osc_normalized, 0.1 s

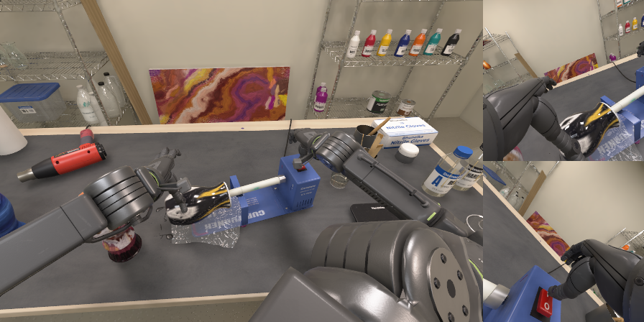R 344 -576 165, 31 -26 -91, 75 -52 41, 52, tips 12 8 105, 18 73 105, 3 73 105, -10 74 102, -23 75 92. L 445 -246 220, 0 -44 -90, -81 53 -26, 81, tips 13 31 89, 18 -110 89, 3 -111 91, -11 -111 87, -26 -104 71. Camera 107 -64 607, 49 -56 -67, -75 -66 0

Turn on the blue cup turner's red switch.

[0.001, 0.000, -0.010, 0.000, 0.000, 0.000, -0.36, 0.000, 0.000, 0.000, 0.000, 0.000, 0.000, 0.000, 0.000, 0.000, 0.000, 0.000, 0.000, 0.000, 0.000, 0.000, 0.000, 0.000, 0.000, 0.000, 0.000, 0.000, -0.99, 0.000, 0.000, 0.000, 0.000, 0.000, 0.000, 0.000, 0.000, 0.000, 0.000, 0.000, 0.000, 0.000, 0.000, 0.000]
